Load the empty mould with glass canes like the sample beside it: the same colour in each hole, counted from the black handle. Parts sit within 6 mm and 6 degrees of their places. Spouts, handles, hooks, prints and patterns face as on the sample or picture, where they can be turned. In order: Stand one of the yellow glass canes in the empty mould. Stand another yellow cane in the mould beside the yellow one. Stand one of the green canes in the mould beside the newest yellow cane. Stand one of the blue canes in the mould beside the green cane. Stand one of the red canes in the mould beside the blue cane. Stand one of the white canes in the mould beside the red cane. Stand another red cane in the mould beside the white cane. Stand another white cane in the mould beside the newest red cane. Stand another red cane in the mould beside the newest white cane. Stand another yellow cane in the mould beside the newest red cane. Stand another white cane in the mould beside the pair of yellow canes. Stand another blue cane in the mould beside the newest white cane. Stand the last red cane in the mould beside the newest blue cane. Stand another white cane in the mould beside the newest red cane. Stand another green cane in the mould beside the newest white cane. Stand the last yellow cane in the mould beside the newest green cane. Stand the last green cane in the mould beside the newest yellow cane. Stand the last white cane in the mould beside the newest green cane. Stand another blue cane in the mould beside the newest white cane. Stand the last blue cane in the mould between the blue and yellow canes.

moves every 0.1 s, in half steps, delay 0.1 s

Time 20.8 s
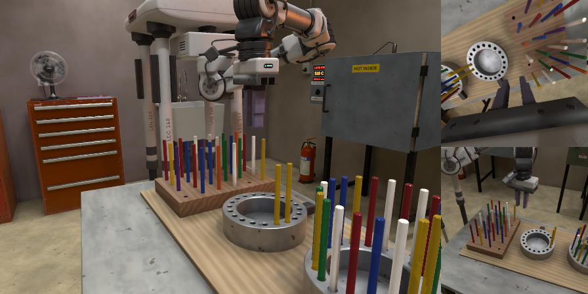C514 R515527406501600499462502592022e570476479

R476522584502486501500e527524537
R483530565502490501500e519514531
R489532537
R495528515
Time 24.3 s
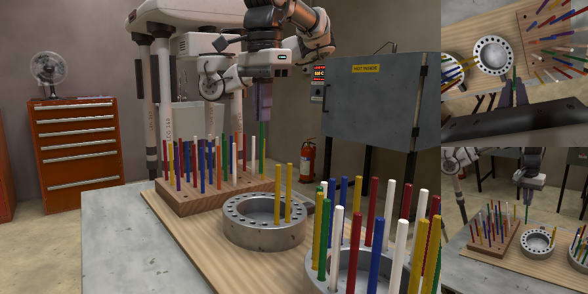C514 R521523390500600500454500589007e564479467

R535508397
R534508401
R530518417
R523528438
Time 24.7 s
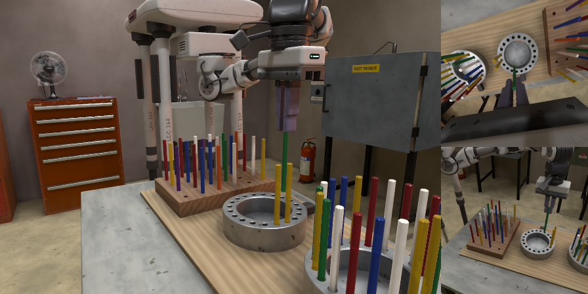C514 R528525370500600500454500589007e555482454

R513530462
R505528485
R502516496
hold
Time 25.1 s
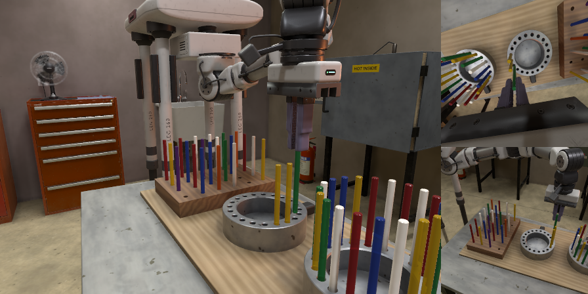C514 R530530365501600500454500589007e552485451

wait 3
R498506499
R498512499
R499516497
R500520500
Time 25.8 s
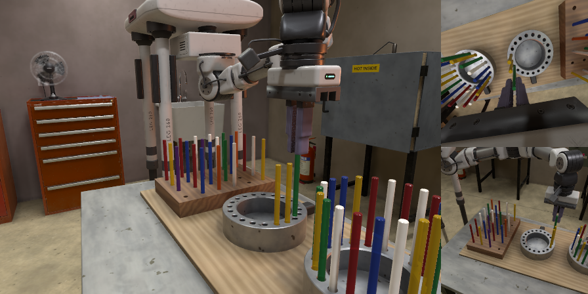C514 R530532365501600500454501589007e553486451

R500528500
R502534501
R500532500
R500524500
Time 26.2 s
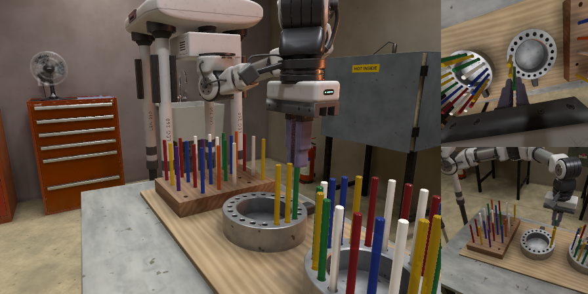C514 R530538365501600500454501589007e554489451

R500514500
hold
hold
R500502500500500500515
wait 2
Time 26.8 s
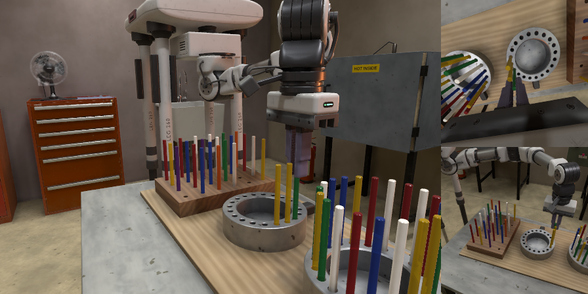C514 R530540365501600499454501589007e554490451

hold
hold
hold
hold
hold
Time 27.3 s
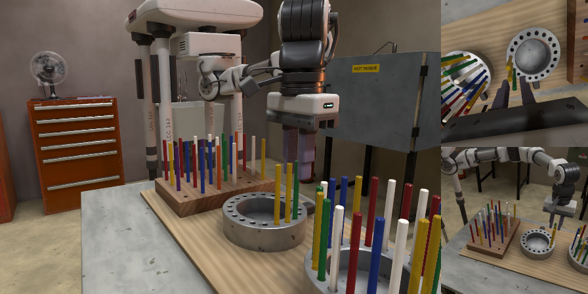C514 R530541365501600500454501589022e554490451

R500490500
R500474500
R497450501
R496424503
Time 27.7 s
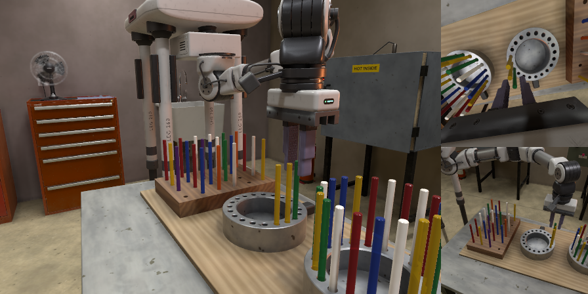C514 R530537365500600500454501589022e553488451

R479424517500496500500
R451452543500492500500
R429482562500488500500
R420502571502484501500
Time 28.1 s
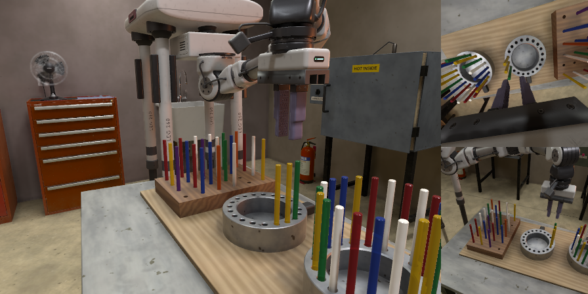C514 R523524371501600499451501587022e555481455

R416510571502480501500
R416514571502478501500
R416514571500478500500
R417514572500478500500
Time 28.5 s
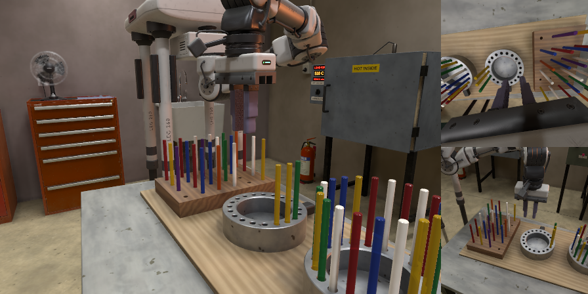C514 R505526386501600499438501579022e557478459

R425520564501482503500
R440530551501486503500
R460534534502490501500
R479530517
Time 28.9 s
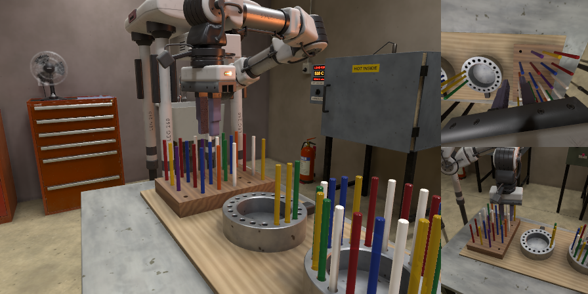C514 R490531398500600499429501571022e557477459

R493522506
hold
hold
hold
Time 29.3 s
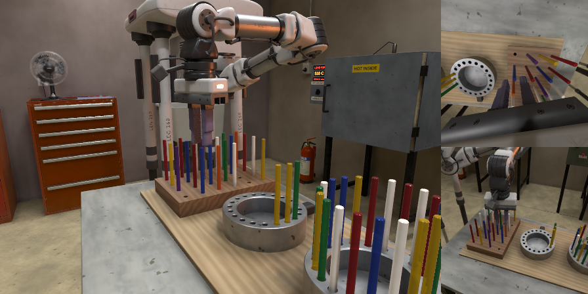C514 R489535399500600500428500570022e557478459

hold
hold
R498516499
R498534499
R498540499
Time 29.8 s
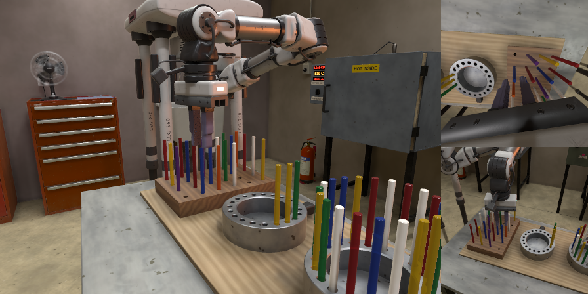C514 R489538399500600500428500570022e557480458

R500532500
R500518500
R500506500
hold
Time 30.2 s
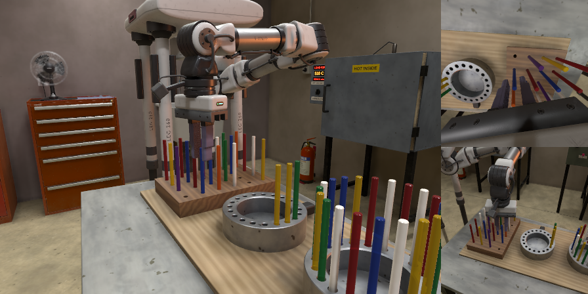C514 R489543399500600500428500570022e557481458

R500500500500500500478
hold
hold
hold
hold
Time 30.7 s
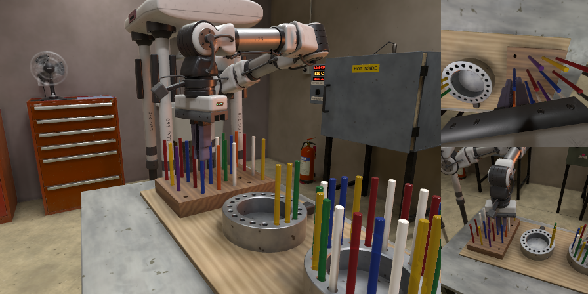C514 R489543399500600500428500570007e557481458

hold
R500498500
R500484500
R500462500
R500432500
R506412496e496482505
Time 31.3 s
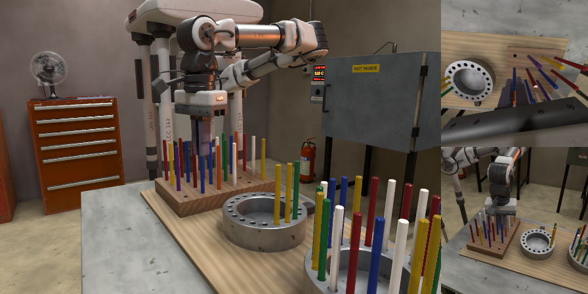C514 R488537399500600500428500570007e557478459

R530422479e504506502
R560448458500500500500e508514502
R582476444e509510504
R589494438
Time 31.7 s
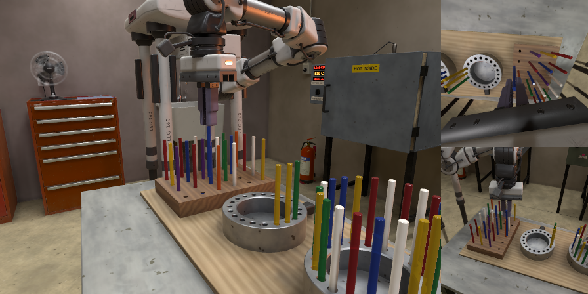C514 R497523393500600500428500570007e558479459

R592506437e504504502
R592508435e499502497
R591506434e494506490
R587508437
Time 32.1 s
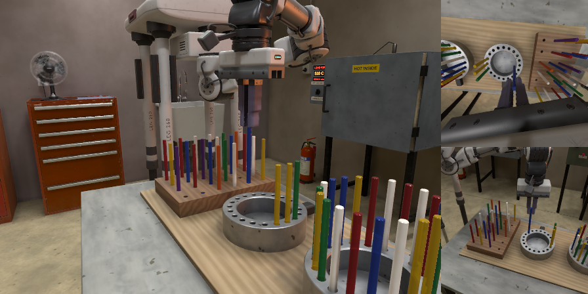C514 R517523380500600500428500570007e558481458

R577518446
R560526458498500499500
R534530474
R513528491
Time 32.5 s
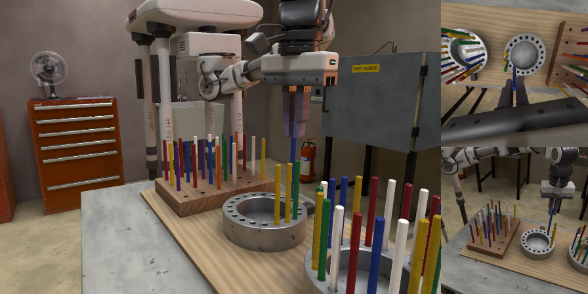C514 R532527369500600500428500570007e556484455

R503518499
hold
hold
hold
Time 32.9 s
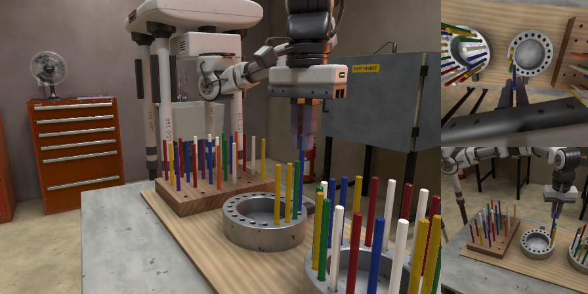C514 R533530369500600499428500570007e557485455

hold
R500504500
R501508498
R501516498
R500520500
R499528502
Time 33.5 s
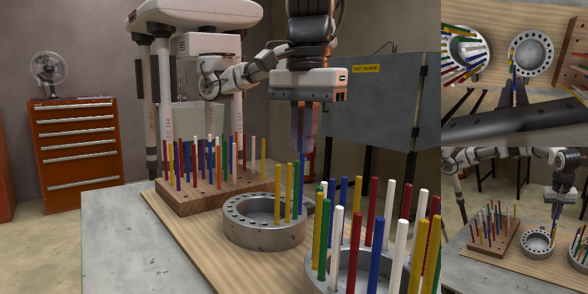C514 R533533369500600500428500570007e557487455

R500534500
R500532500
R500524500
R500514500
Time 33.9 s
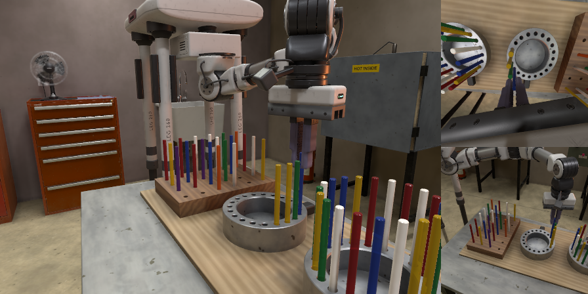C514 R533539369500600500428500570007e558490455

hold
hold
R500500500500500500515
hold
hold
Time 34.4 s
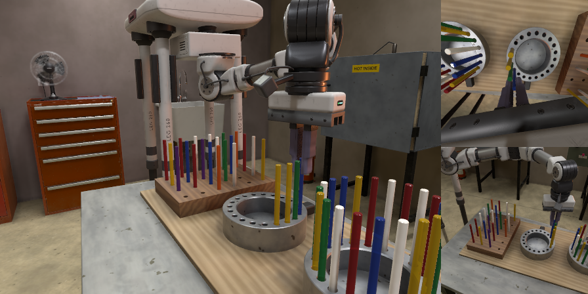C514 R533540369500600499428500570008e558490455

hold
hold
hold
R500498500
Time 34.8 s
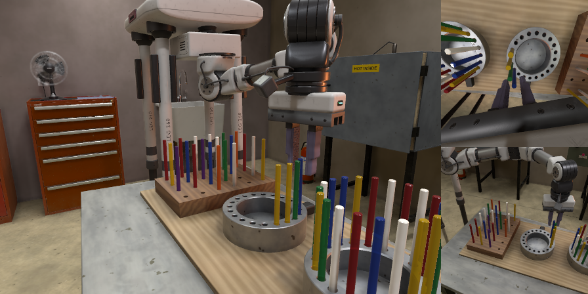C514 R533540369500600499428500570022e558490455

R500484500
R500466500
R497438501
R493422506
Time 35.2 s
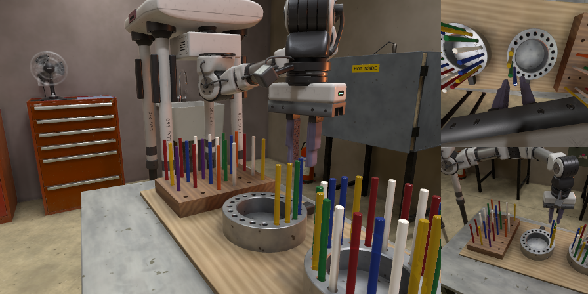C514 R533533369500600499428500570022e557487455

R467434527500498500500
R439462549500494500500
R424488562500488500500
R418504565500484500500
